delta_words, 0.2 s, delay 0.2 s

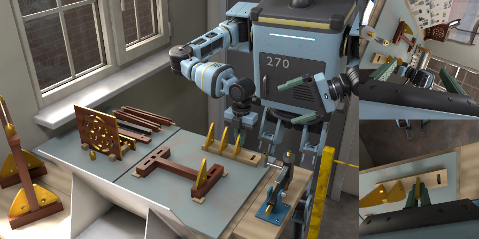R 190 740 1144, 0 100 0, 83 0 -56, 7. L 307 515 988, -90 41 16, -40 -91 7, 110. Base. Camera 824, -2 49 87, 100 5 0

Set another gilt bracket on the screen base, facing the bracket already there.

R left 6 up 63 near 8 cw 14 close 7 L right 0 B500500500
